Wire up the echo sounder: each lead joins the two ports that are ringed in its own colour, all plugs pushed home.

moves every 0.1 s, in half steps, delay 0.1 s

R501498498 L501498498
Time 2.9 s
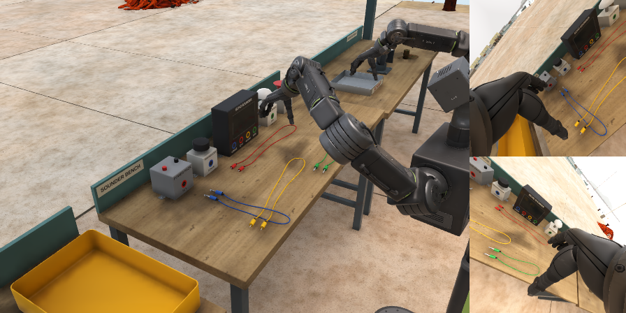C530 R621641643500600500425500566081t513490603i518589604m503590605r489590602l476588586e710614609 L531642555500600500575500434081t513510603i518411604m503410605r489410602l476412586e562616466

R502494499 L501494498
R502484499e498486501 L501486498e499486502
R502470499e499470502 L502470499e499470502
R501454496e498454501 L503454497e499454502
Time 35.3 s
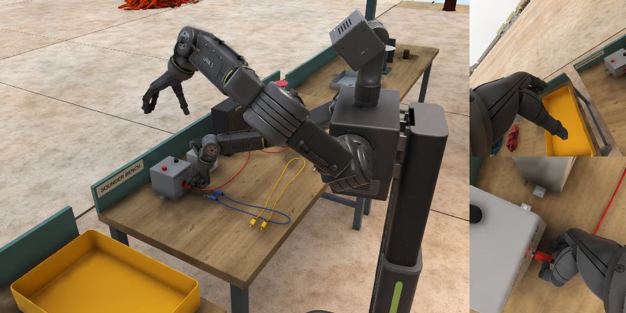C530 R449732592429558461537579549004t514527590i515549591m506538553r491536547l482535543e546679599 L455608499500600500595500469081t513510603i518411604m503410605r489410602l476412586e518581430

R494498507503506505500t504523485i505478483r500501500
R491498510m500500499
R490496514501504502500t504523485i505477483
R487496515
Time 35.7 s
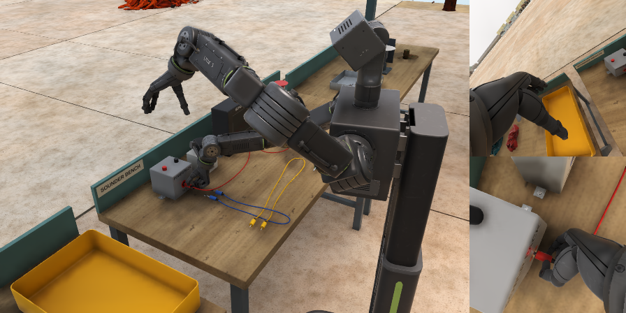C530 R448732592427557463537579549003t513528590i515549592m506538553r491536547l482535543e546679599 L455608499500600500595500469081t513510603i518411604m503410605r489410602l476412586e518581430

R485496516
Rt507523485i506476481r500500499
R491496510
hold
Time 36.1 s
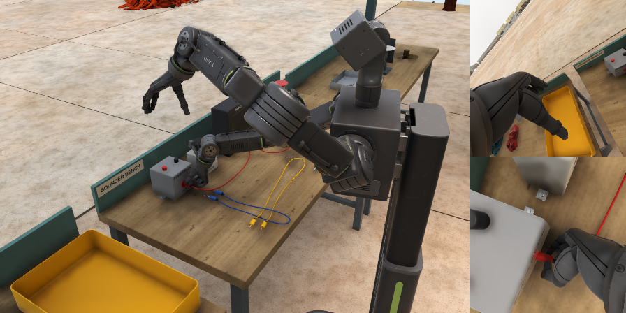C530 R447732594427557464537579549003t510529590i515549592m506538552r491536547l482535543e545678598 L456608499500600500595500469081t513510603i518411604m503410605r489410602l476412586e518581430

hold
R499498504t507523485i506476481
R506498500t506517491i504482488m500499502r500500501l500500501
R509498498t504504498i501496496m500498506r500499503l500499502
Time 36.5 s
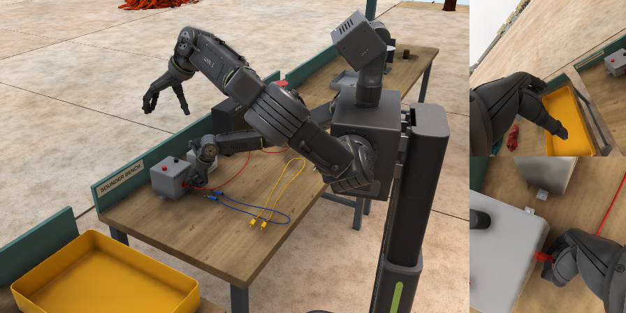C530 R447732594426557464537579549003t511529590i515549592m506538552r491536547l482535543e545678598 L455608499500600500595500469081t513510603i518411604m503410605r489410602l476412586e518581430

R511496499t503494501i499507499m499500507r500498507l501498506
R517490499t503492501i499509500m499501506r500499504l500499504
R526482497500498500500t502492501i499509500m500500502
R534472489502492499500t501496500i500504500m500500502r500500502l500500501
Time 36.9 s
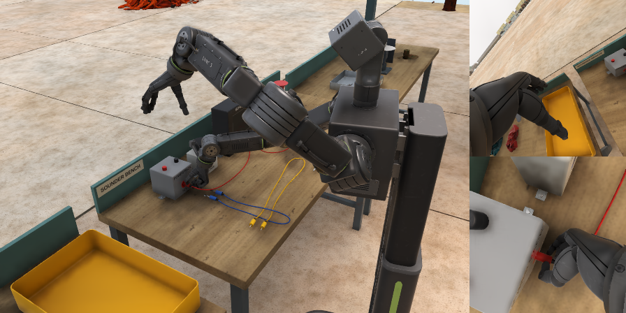C530 R448731594426557464537579549010t514524590i515555591m505537559r492534552l482533548e547679599 L455608499500600500595500469081t513510603i518411604m503410605r489410602l476412586e518581430

R544464480507482496500t500499500m500499502l501499502e528500533
R553460470512470493500t500501500i500499500m500500502e528494540
R561456462519458491500r500500501e526482547
R572458454526446491500e522464559
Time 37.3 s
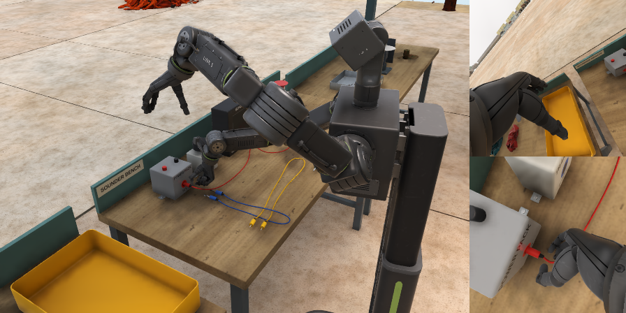C530 R455726591430560460534576555015t514520591i514558591m505536562r492534554l482532549e552680605 L455608499500600500595500469081t513510603i518411604m503410605r489410602l476412586e518581430

R580460449530440490500r500499501e518446566
R589470445529438492500e516434567
R594478444531436493500e513428562
R597486441530436496500e509426553
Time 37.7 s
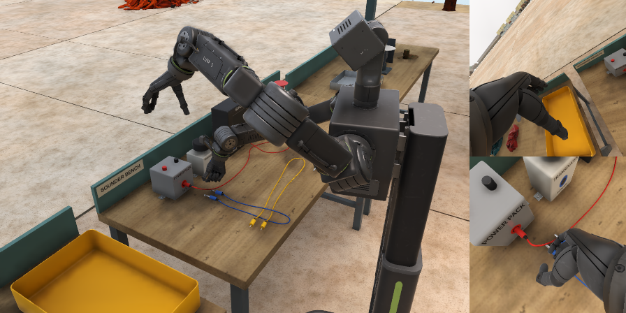C530 R468720582448570452516564575014t514521591i514558591m505537562r492534555l482532550e556673615 L455608499500600500595500469081t513510603i518411604m503410605r489410602l476412586e518581430

R599492440532436499500e504426543
R599500440530436503500e503440532
R599506440530436505500e506464521
R599512440529436509500e513488514
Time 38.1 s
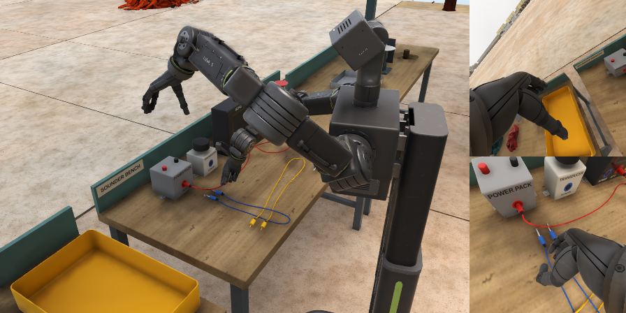C530 R484718572466580450486548587014t514521591i514558591m505537562r492534555l482532550e557661623 L455608499500600500595500469081t513510603i518411604m503410605r489410602l476412586e518581430

R597516439530436511500e513504506
R595520440527436514500e515512505
R590524443527436516500e516518501
R587528446523436519500e519522499
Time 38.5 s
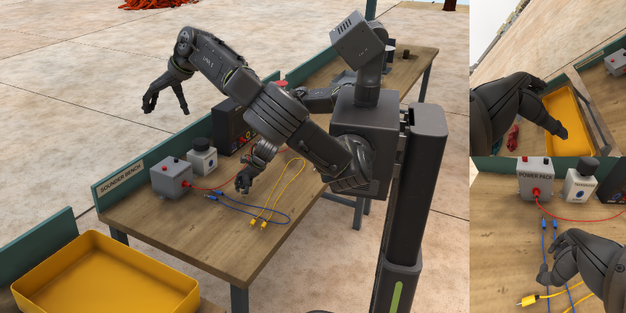C530 R501721562479587455452531582014t514521591i514558591m505537562r492534555l482532550e560660625 L455608499500600500595500469081t513510603i518411604m503410605r489410602l476412586e518581430

R582530449523438521500e519524499
R574532453518440522500e525528501
R564532459514446523500e529528502
R553528470511454520500
